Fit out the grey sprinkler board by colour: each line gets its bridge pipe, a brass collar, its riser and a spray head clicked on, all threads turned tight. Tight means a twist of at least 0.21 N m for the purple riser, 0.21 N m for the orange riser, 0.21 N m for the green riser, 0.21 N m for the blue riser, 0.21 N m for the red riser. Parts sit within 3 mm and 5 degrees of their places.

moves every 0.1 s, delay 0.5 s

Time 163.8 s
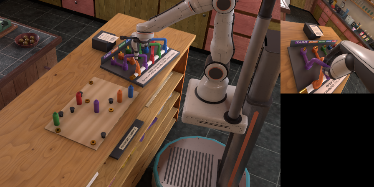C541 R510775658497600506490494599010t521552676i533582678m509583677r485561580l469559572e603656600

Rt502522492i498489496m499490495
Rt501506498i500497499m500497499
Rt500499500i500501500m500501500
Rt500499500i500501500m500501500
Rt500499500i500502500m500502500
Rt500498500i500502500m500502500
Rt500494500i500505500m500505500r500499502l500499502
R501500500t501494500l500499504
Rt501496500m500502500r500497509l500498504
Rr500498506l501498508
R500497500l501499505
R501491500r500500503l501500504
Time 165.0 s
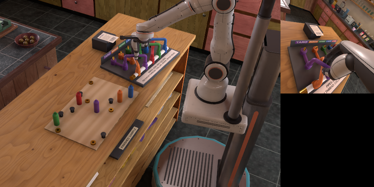C541 R510775658498600505490494599017t521548677i533586678m509586678r485561580l469559572e603656600

R501484500l501500502
R501482500r500500503l501500502
R500485500r500500503l501500502
R500492500r500500503
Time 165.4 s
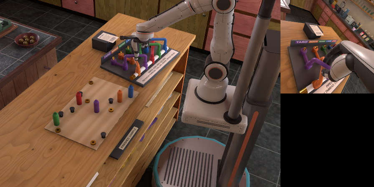C541 R510775657498600505490494599025t521543676i533590678m509589678r486558588l469556580e603656600

Rl500499502
Rr500499502l500499501
R501499501
hold
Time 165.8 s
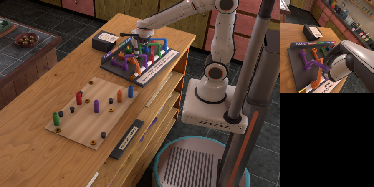C541 R510769657498600505490494599025t521543676i533590678m509589678r486558590l469556583e606655599

Rt500493502i500510502m499494496
Rt500474504i497530504m498478477
Rt500455501i495544501m499472452
Rt500452497i491544496m501481439
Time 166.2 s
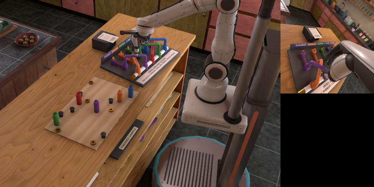C541 R510767657498600505490494599025t521543676i533590678m509589678r486557594l469555585e607655599

Rt500466495i492529494m502496455
Ri493513496m501502479
Rm500501494
Rm500500498
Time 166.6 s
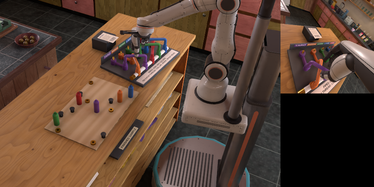C541 R510767658498600505490494599054t521518680i531620682m507566651r486557594l469555585e607655599

R500499498500499500500t500503501i500496501
R498496490500494500500t500509502i500491502
R495494479500489500500t500514501i500490501
R491496464500487500500t500513500i500488500
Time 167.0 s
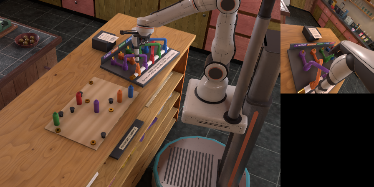C541 R510767658498600505490494599099t521484675i522647677m509562607r486557594l469555585e607655599

R488499454500487500500t500510500i500489500
R487501449499489500500t500510500i500488500
R486503446498490500500t500513500i500488500
R485504446499489499500t500511500i500489500
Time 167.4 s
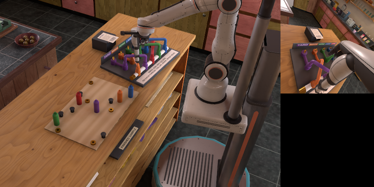C541 R509766653497600505481494598086t521493677i521639678m509562605r486557594l469555585e610655598

R486504446499488499500t500510500i500488497
R486504447498487500500t500509498i500488490
R486504448498486500500t500509493i501488482
R486504447498486499500t500510486i502489483
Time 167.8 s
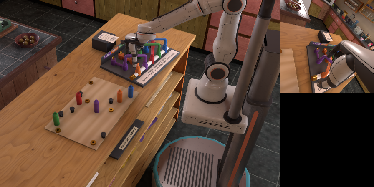C541 R502766632497600505465494593063t521508677i521623678m509562605r486557594l469555585e612655598

R486504446498486499500t501508486i502490489
R486504447498486500500t500503492i501497496
R485504446498485500500t501506491i500498499
R486504448498485500500t501505493i500498500
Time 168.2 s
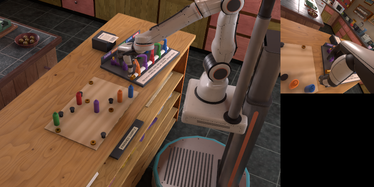C541 R496768612497600505450494586044t521520676i522608671m509562605r486557594l469555585e609655597

R486504447498485500500
R486503448498486500500t501502498
R486503447498486500500t501502500
R486503448499486500500t501503500
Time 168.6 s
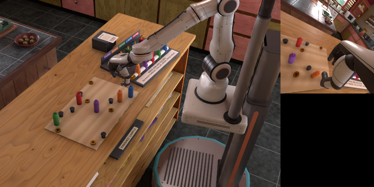C541 R488770586497600504431495572029t522530660i524598656m509562605r486557594l469555585e601656594

R485503447499486500500i500498499r500501499
R485504447498486500500t500505499i501495498m500500497r500501497l501501498
R486505447498485500500t500501500i500498500m500501500r500501500l501500500
R486507448498485500500t500501500i500501500m500500501r500500501
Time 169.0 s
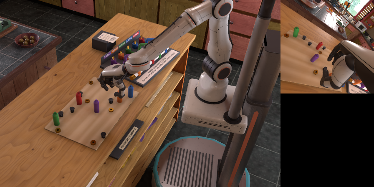C541 R482771566497600503419496558023t523534654i524596657m509562605r486557594l469555585e595657590

R487512451498485500500i500503501
R487520454498485500500
R489529459499486500500
R491537470
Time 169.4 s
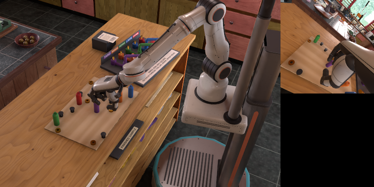C541 R474774539497600502407497537017t524539654i524593655m509562603r486558592l470556584e584661580

R494540481498497501500
R497533491
R500524497
R500512500
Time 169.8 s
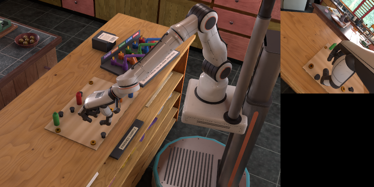C541 R468782519498600502401498516019t524538654i524595656m509562605r486557594l470555585e575667571

R500503501
hold
hold
hold
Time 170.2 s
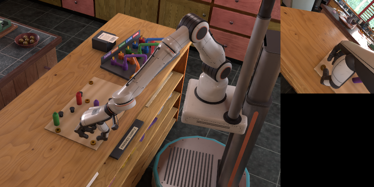C541 R466797513498600501401498513019t524538654i524595656m509562605r486557594l470555585e568674565

hold
R501499502
hold
hold
hold
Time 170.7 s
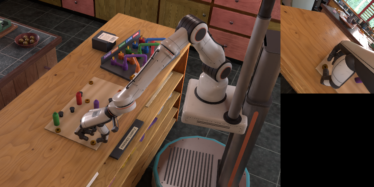C541 R465798513498600500401498513019t524538654i524595656m509562605r486557594l470555585e568674565

R501504501
R502510501
R502511500
R501508500
R500504501
hold
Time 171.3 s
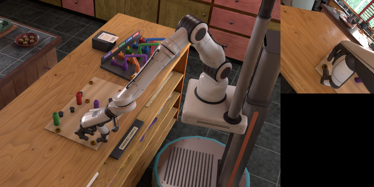C541 R465798514497600500401497513019t524538654i524595656m509562605r486557594l470555585e567674565

R501500501i499500500
hold
Rt501503501i500498501
Rt500505501i500496501
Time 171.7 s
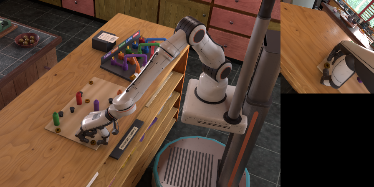C541 R466802514498600500401498513019t524538654i525595656m509562605r486557594l470555585e566676564

Ri500495500
Rt500503500i501495500
Ri501495500
Ri500495500
Rt500502500i500495500
Rt500503500i500495500
